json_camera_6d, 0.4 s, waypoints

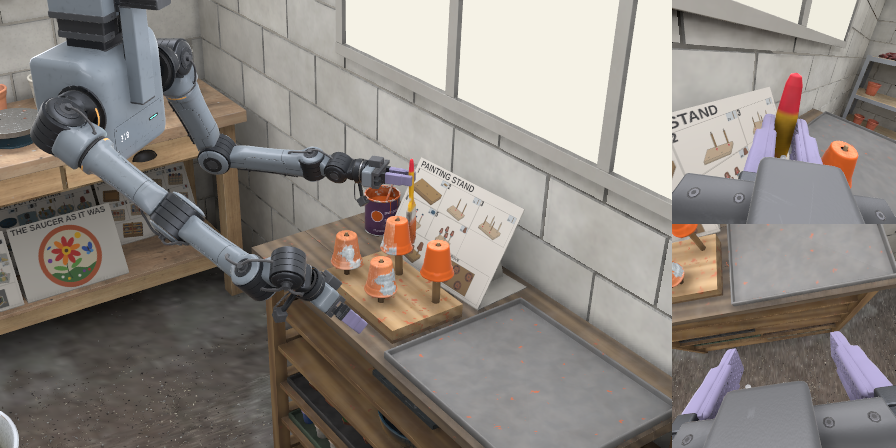R 20 189 1987, 55 50 67, 55 40 -74, 94. L 200 -125 2572, 93 16 -34, -38 45 -81, 20. Base. Camera 2300, -1 -88 -48
{"right": {"position": [0.020, 0.189, 1.987], "rotation": [0.633, -0.772, 0.053, 0.546, 0.397, -0.738], "gripper": 0.094}, "left": {"position": [0.200, -0.125, 2.572], "rotation": [-0.025, -0.878, -0.479, -0.377, 0.452, -0.809], "gripper": 0.020}, "base": [0.000, 0.000, 0.000]}

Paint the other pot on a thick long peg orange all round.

{"right": {"position": [0.021, 0.189, 1.988], "rotation": [0.633, -0.773, 0.052, 0.546, 0.398, -0.738], "gripper": 0.094}, "left": {"position": [0.193, -0.169, 2.537], "rotation": [-0.020, -0.891, -0.454, -0.369, 0.429, -0.825], "gripper": 0.000}, "base": [0.000, 0.000, 0.000]}
